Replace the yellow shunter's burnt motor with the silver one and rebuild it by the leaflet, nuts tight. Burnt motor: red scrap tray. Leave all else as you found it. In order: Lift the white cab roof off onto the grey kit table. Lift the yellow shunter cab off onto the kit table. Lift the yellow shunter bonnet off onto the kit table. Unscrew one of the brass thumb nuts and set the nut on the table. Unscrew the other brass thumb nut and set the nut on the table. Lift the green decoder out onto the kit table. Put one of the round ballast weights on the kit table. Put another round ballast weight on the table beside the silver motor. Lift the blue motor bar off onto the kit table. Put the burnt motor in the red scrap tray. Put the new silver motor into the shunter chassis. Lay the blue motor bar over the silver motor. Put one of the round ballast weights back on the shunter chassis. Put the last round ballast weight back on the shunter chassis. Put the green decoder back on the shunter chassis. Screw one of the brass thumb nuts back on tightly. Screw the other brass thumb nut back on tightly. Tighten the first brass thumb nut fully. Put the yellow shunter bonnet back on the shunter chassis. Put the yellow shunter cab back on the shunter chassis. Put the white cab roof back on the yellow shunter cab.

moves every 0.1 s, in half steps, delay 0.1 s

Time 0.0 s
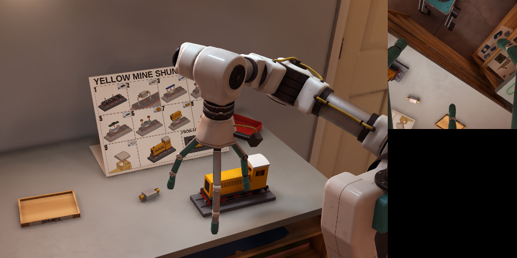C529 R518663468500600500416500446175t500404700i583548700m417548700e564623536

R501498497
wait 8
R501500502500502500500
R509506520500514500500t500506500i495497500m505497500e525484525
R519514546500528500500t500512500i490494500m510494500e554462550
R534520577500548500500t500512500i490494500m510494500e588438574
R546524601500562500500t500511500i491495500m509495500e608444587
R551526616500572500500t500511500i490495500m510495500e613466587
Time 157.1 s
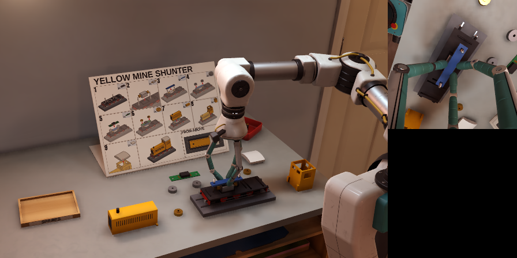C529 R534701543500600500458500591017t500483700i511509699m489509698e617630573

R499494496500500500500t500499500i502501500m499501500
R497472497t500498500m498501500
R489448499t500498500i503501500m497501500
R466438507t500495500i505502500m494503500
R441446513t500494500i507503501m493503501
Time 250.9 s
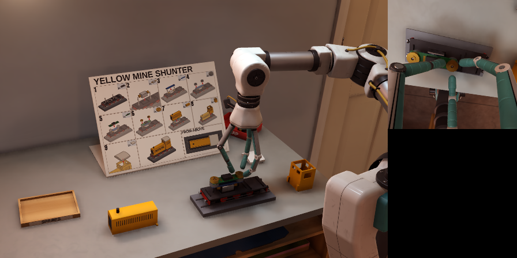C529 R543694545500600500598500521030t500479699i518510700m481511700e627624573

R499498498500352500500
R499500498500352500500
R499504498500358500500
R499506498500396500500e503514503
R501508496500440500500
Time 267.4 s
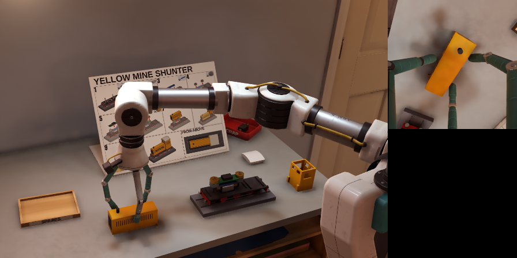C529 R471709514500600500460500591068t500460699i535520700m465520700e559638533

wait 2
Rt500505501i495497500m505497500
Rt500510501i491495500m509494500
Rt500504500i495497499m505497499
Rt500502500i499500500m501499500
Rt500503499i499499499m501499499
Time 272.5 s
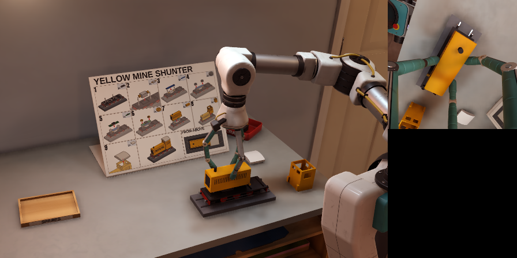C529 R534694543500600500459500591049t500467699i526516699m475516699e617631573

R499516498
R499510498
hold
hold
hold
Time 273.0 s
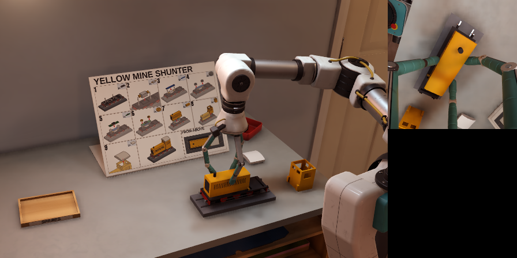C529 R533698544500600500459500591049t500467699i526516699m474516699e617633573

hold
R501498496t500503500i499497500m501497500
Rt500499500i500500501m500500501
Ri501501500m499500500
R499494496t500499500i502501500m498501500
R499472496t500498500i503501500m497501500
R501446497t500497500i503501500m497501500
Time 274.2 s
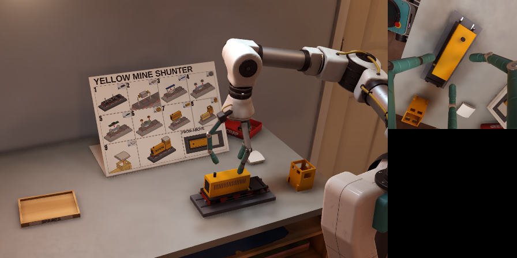C529 R538688545499600500459500591072t500457699i537521700m464521700e620629573

R621516542
R624518546
R626520545
R626520545
R626520543
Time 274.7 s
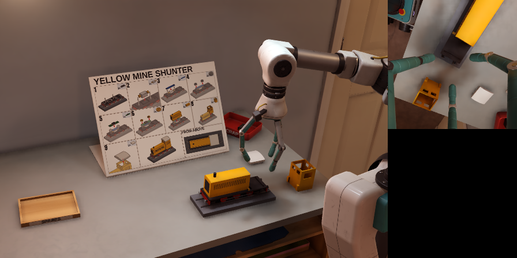C529 R562691555499600500459500591073t500457699i537522700m463521700e645632575

R626520543e636524472
R624520544e636520464
R614518540
R597516533
R566510521
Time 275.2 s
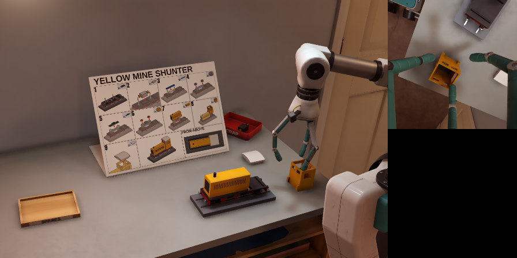C529 R587695564499600500459500591073t500457699i537522700m463521700e672636570

hold
R511500503
hold
hold
hold
R499518498
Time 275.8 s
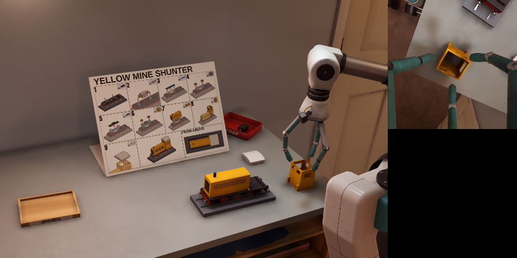C529 R593697566500600500459500591073t500457699i537522700m463521700e681638567

R497534499
R499536498
hold
R499506498502502499500
R499500496
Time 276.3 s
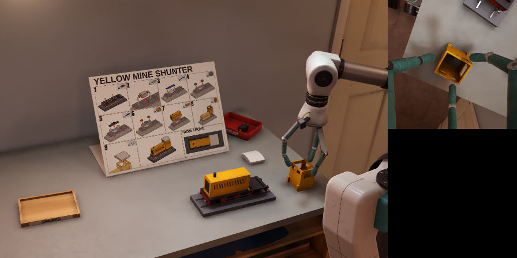C529 R593702567500600500459500591073t500457699i537522700m463521700e681640567

hold
hold
hold
Rt500505500i495497500m505497500
Rt500511500i490494500m510494500
Rt500512500i490494500m511494500
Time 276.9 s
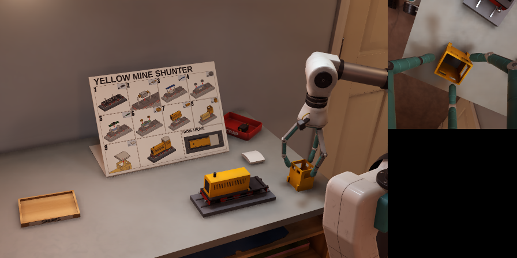C529 R593702567500600500460500591071t500458699i536521700m464521700e681640567

Rt500511500i491494500m509495500
Rt500501499i495498498m505498498
Rt500505498i489495497m510494497
Rt500506498i488494496m512494496
hold
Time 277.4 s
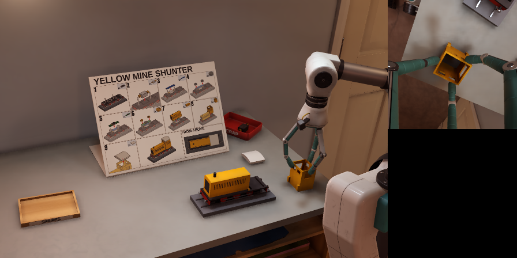C529 R593702567500600500460500591053t500467699i529516699m471516699e681640567

hold
R489476493i489495498
R475456487m511496498
R446438476
R417434464e417464529
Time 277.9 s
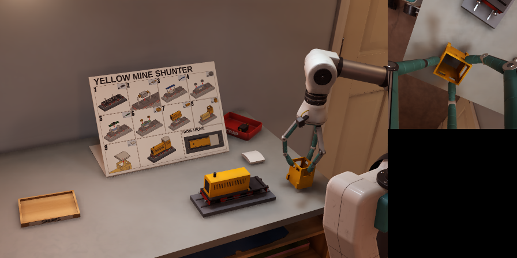C529 R591699566500600500460500591053t500468699i529516699m471516699e679639568

R394438453
R379446447
R376458444
R379468445
R396486452e392482510
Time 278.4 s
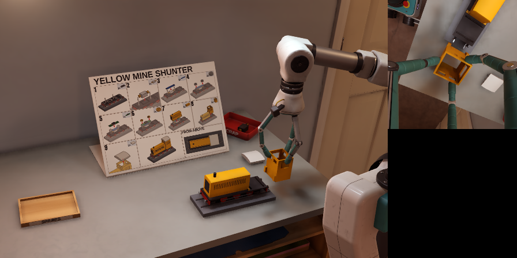C529 R570688557501600500460500591053t500468699i529516699m471516699e657632574

R420502461
R452508476
R477506487
hold
Ri488496498
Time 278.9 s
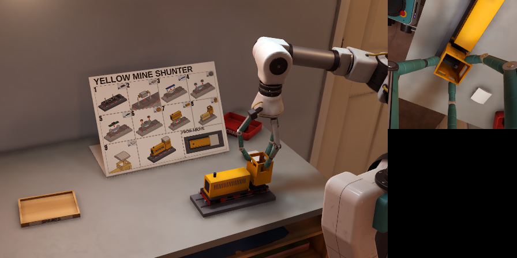C529 R557688551500600500460500592053t500468699i530516699m471516699e641630575

hold
R499498498
R492500496
R483504493500498500500
R478508490
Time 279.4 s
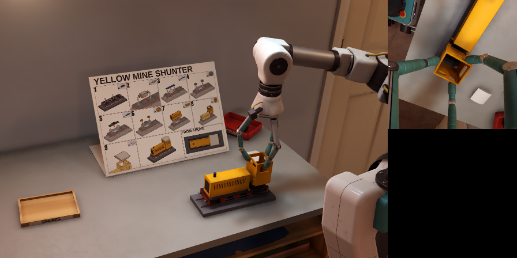C529 R557688551500600500460500591053t500468699i529517699m471516699e641630575

R482512491
R491512492
R496510495
R499506496
hold
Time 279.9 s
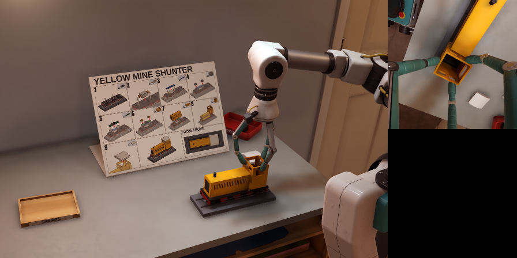C529 R554691550500600500459500591053t500468699i529517699m471516699e638631575

Rt500505499i488495497m512496497
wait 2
Rt500503500i494498499m506498499
R499498498500498500500t500501500i500500501m500500501
Rt500499500i501501500m499500500
R499494498500500500500t500498500i501501500m499501500
R499470498t500497500i502501500m499501500
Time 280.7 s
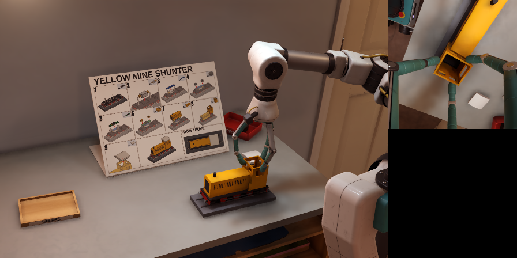C529 R554691550500600500458500591055t500467699i531517700m470517700e638631576

R500444500t500497500i502501500m498502500
R501432516t500491500i507504500m493504500
R506446538t500490501i507504500m492505500
R509480571i506504500
R513516599t500497500
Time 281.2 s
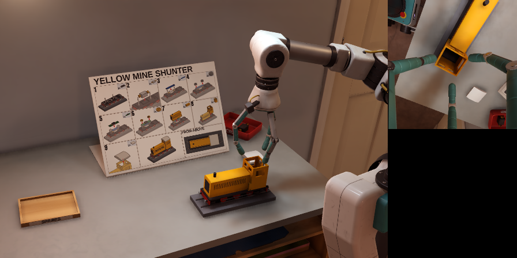C529 R554683553500600500459500591071t500458699i537521700m464521700e638628575

R514548613e541528503
R516566619
R515576617
R517582615
R517584615502502499500
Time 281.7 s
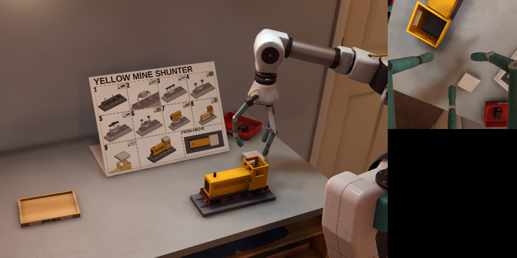C529 R557691574500600499459501591077t500455699i539523700m461522700e645632576

R516584613
R515576603
R512566589
R509544560
hold
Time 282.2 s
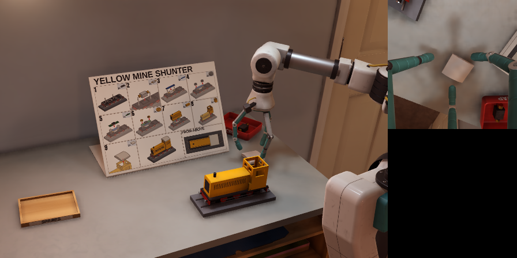C529 R560707596501600499459501591077t500455699i539523700m461522700e646640576

hold
hold
hold
R497514497
R497530497
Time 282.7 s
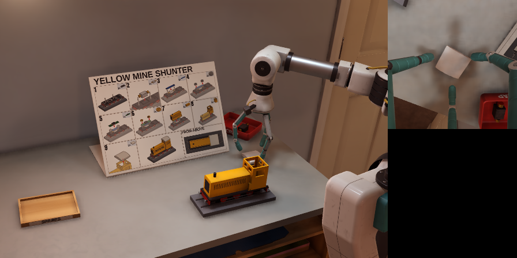C529 R561710600500600500459500591077t500455699i539523700m461522700e646641576

R497538497
R499534496
R499520496
hold
hold
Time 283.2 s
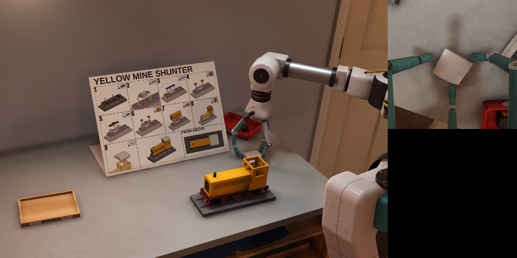C529 R560716600501600500459500591077t500455699i539523700m461522700e646644576

hold
hold
Rt500505500i495497500m505497500
Rt500511500i490494500m510495500
Rt500512500i490494500m511494500
Rt500506500i496497500m504498500
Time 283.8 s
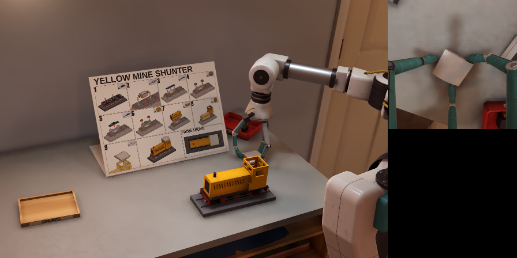C529 R560717600500600500459500591062t500463699i533519700m467519700e646644576

Ri495497499m505497499
R499498498t500506498i489494497m511494497
Ri488494497m512493497
Rt500507498m511495497
Rt500506499m511495498
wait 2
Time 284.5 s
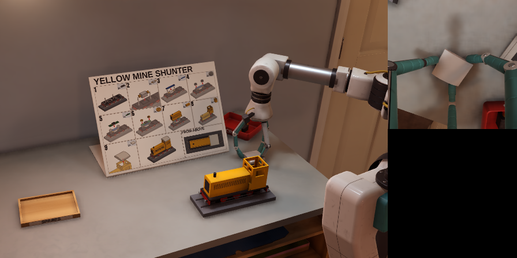C529 R560717600500600500459500591058t500466699i531517699m469517699e646644576

R499474490
R498448482
R495416459
R491400435
R488396411e503454497
R487400395e497454497
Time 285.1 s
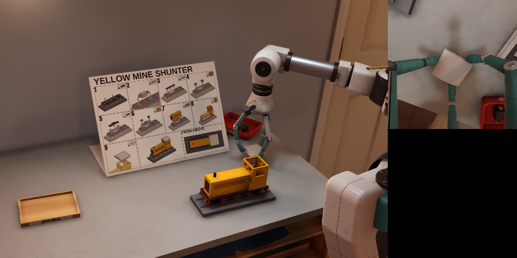C529 R560707596500600500459500591058t500466699i531517699m469517699e646640576

R485406385e492456496
R485414378
R484422375
R483430371
R484444373
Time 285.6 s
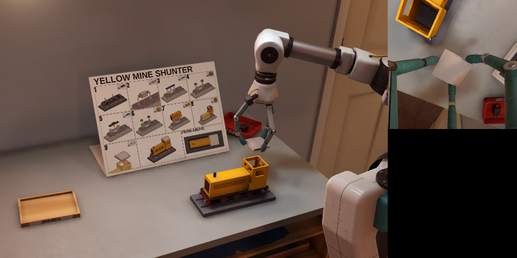C529 R557689574500600501459499591058t500466699i531517699m469517699e644631575

R485462377i489496498m511496498
R488496401
R491522429
R495530459
hold
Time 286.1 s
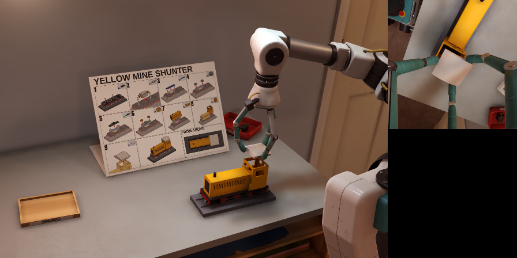C529 R554684552500600501459499591058t500466699i531517699m469518699e638628575

R499506492498498501500
hold
hold
hold
R499502498
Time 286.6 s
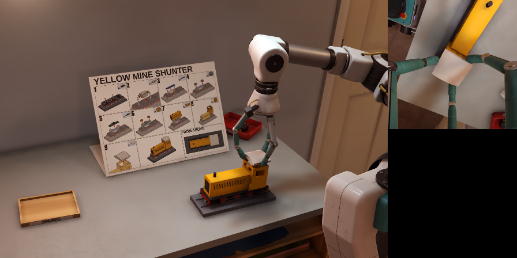C529 R554686550500600500459500591058t500466699i531517699m469518699e638630575

R499506498500498500500e506500500
R500512500
R499514498
R499512498
R499510498
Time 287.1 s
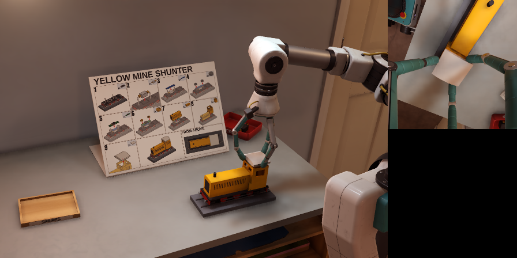C529 R554688551500600500458500591058t500466699i531517699m469518699e638630575

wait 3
Rt500504499i491497498m509497498
Rt500501500i497499500m503499500
Rt500499500i501500500m499500500
R499494496t500499500i501501500m499501500
R499476496t500498500i501501500m498501500
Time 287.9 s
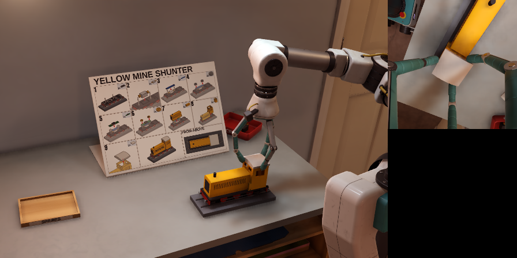C529 R554689551500600500458500591060t500465699i532518700m468518699e638630575

R496452495t500498500i502501500m498501500
R482430489t500494500i504503500m496503500
R464418480t500489501i509506500m491506500
R452418476t500487501i510506500m490506500
R450424474e448444483
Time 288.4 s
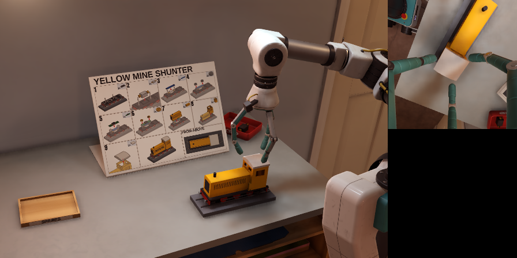C529 R552681550500600500458500591072t500458699i537521700m463521699e635626575

R457436478e467436481
R467450483i501501500m499501500
R479466488
hold
hold
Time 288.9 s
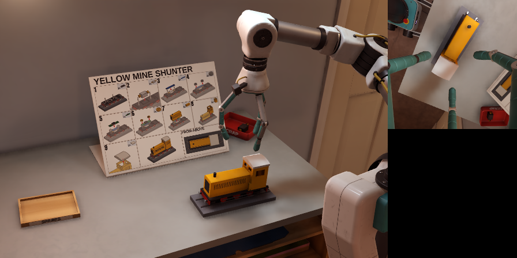C529 R544669546500600500458500591089t500449700i544525700m456525699e627616571

hold
hold
hold
hold
hold
